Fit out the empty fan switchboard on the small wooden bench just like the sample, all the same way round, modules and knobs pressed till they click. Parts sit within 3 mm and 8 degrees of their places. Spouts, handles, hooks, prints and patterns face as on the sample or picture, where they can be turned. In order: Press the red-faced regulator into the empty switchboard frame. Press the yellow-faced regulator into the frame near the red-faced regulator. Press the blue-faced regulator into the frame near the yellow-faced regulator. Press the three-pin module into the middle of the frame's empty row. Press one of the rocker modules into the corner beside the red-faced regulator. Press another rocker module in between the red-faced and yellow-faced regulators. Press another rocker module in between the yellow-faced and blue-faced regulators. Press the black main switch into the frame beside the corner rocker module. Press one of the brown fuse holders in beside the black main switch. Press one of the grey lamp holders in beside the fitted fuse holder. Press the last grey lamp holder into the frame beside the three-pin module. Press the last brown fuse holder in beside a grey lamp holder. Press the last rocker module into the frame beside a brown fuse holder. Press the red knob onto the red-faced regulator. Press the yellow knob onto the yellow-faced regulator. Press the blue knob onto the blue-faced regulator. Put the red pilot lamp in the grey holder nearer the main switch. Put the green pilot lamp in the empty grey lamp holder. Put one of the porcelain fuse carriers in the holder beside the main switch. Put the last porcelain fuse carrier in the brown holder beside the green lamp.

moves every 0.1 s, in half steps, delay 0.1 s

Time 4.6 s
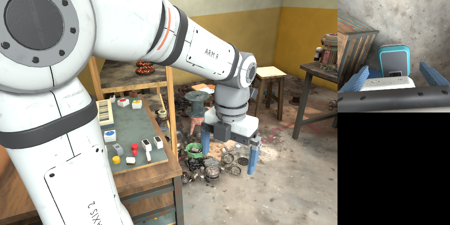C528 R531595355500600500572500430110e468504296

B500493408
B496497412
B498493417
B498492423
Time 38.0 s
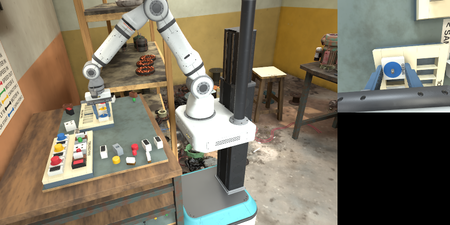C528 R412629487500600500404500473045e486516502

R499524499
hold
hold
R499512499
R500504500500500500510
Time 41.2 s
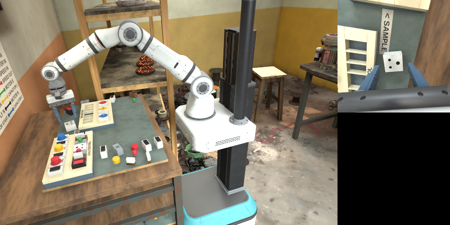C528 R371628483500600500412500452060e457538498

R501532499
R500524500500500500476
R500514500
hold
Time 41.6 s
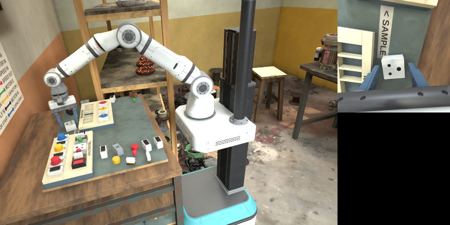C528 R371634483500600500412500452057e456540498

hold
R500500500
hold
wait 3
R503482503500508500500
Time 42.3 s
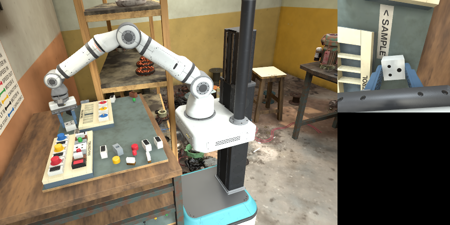C528 R371635483500600500412500452044e456540498

R504464504501522501500
R508446509501544501500
R512442513500562500500
R513458518500574500500
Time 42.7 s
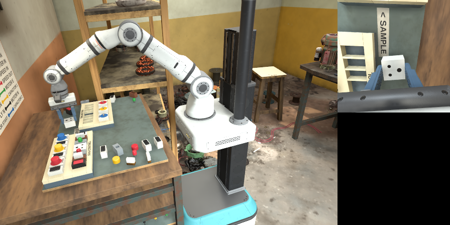C528 R372627485500600500404500472044e459535499

R515482519500580500500
R515498519500582500500
R515500519500582500500
R515498519501582499500
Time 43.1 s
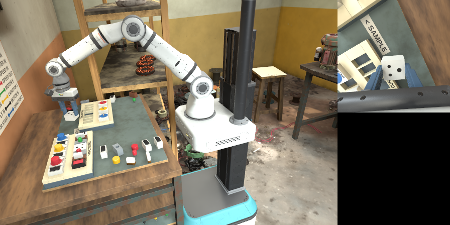C528 R375623489500600500404500529044e462532501

R515500516501582499500
R513498518500582500500
R515498519501584501500
R515498519501584501500
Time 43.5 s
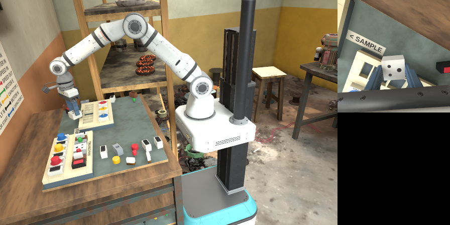C528 R378623492500600500436500577044e465530503

R515500516500582500500
R513500518500582500500
R515500519500582500500
R516500518500582500500
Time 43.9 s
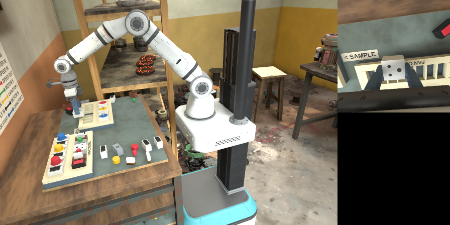C528 R381623496500600500491500600044e467528505

R516498518500582500500
R515498519500584500500
R513498518501584499500
R513500518501582499500
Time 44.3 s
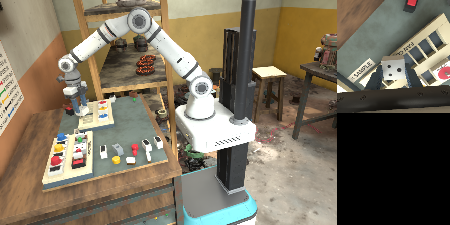C528 R384623500500600500549500587044e469526506

R513500518501580501500
R513500518501578501500
R515498516500572500500
R511498512500554500500
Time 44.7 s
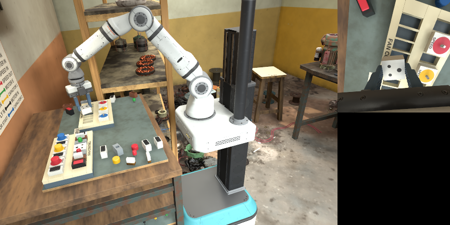C528 R387623504500600500588500547044e471524508

R507500507500534500500
R503500503500516500500
R500500500500506500500
R500498500
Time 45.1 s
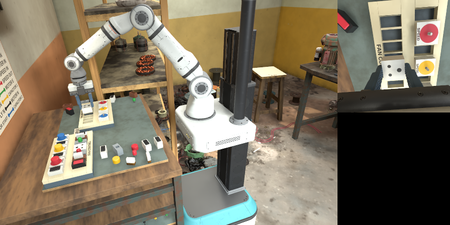C528 R388623505500600500596500527044e472524508

hold
hold
hold
R500508500
R501516501
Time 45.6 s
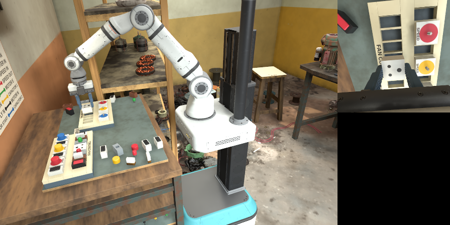C528 R388624505500600500596500527044e471524508

R501522501
R501524501
R500526500
R500528500
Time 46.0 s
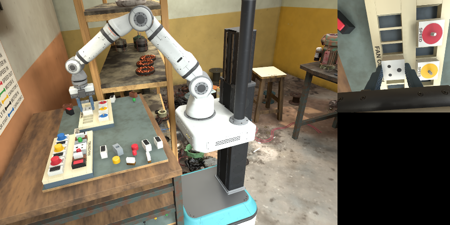C528 R388628505500600500596500527044e470525508

R500530500
R500534500
hold
hold
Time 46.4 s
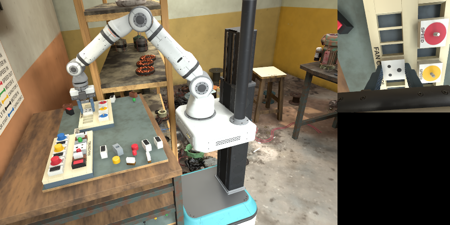C528 R388630505499600500596501527044e469526508

R500514500
R500504500502500496510
R500502500
R500500500
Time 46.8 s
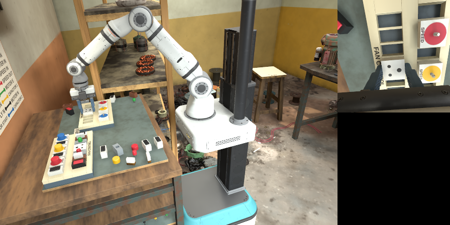C528 R388630505500600500596500527054e469526508

hold
hold
hold
R501482501
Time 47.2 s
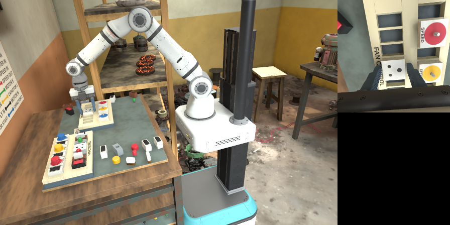C528 R388630505500600500596500527054e469526508

R503464506500498500500
R509454522499484501500
R516458542500468500500
R528474572500444500500
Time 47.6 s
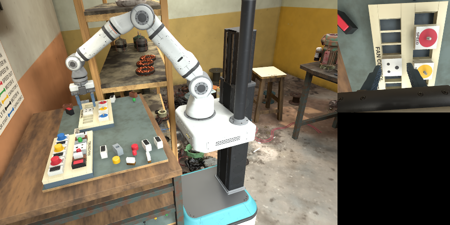C528 R390622509500600500593500537054e473522510

R538490595500426500500
R544500611499416499500
R546500615499410499500
R544502617500408500500
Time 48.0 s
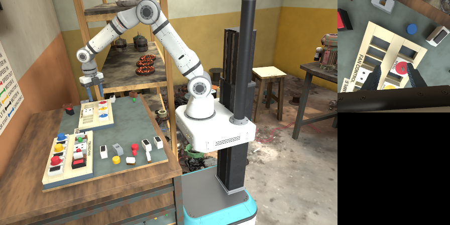C528 R398621531500600500557500582054e479519519

R544506614500410500500
R539514599500422500500
R533520581501436499500
R520520552501458499500
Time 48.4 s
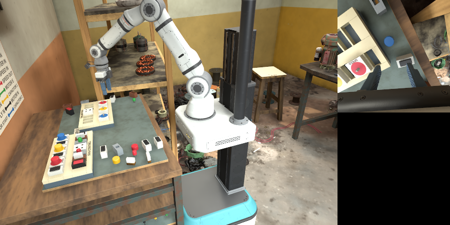C528 R406623552500600499505501600054e483518527

R510514526500478500500
R504506507500492500500
R501502501
hold
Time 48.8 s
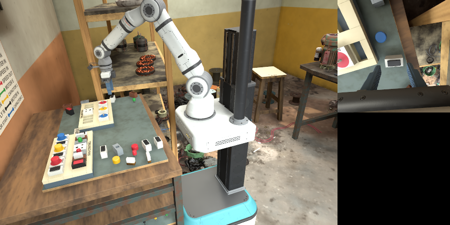C528 R407625556500600500495500600054e482519528

hold
R500510500
R501524501
R501536501
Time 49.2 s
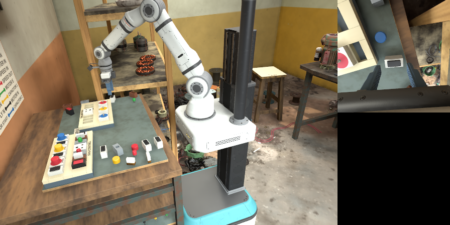C528 R407627556500600500495500600054e481519529

R500538500
R500530500
R500524500500500500481
R500514500
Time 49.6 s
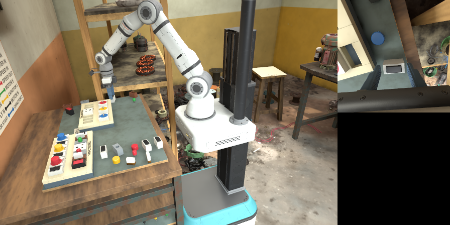C528 R407634556500600500495500600054e478521530

R500506500
hold
hold
hold
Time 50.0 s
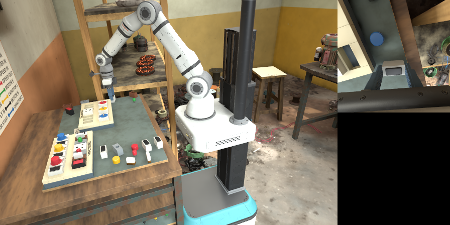C528 R407635556500600500495500600044e478522530

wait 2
R497484494500510500500
R495462488500524500500
R490432477501546501500
R486414467501564499500
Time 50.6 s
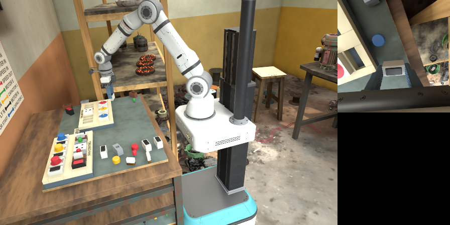C528 R406628553500600500512500599044e481520528

R484418458501578499500
R482440457500584500500
R481468455500586500500
R481490455500586500500
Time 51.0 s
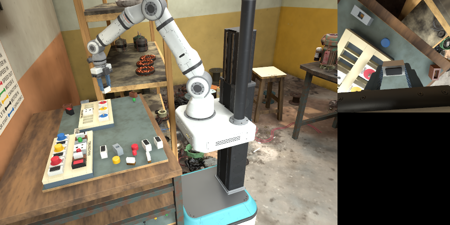C528 R402615544500600500565500576044e484517523

R482510457500582500500
R485520462501574501500
R489528473501556501500
R492530483500536500500
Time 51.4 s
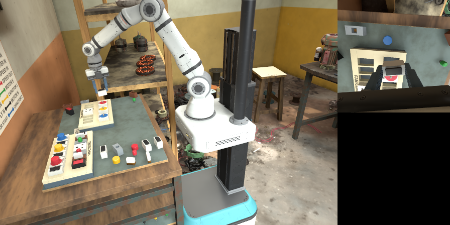C528 R399618536500600501594500534044e481518520

R496520493499518501500
hold
R501500499
hold
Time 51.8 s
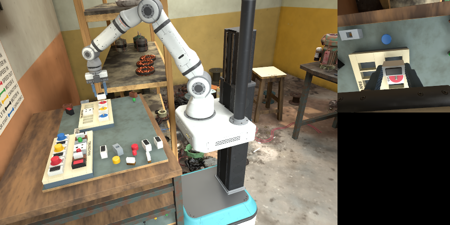C528 R399621535500600500596500526044e480519520

R500502500
R501508501
R500516503
R500520503
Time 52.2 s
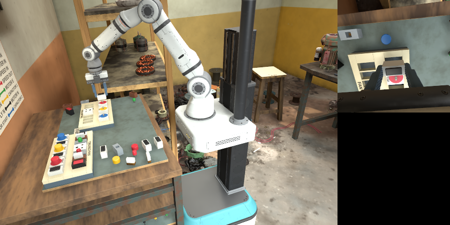C528 R399622536500600500596500526044e479519520

R500522500
R501522499
R500524500
R500526500
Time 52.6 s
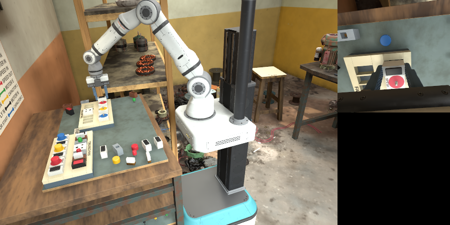C528 R399627536500600500596500527044e477520521

R500526500
R500526500
R500528500
R500524500
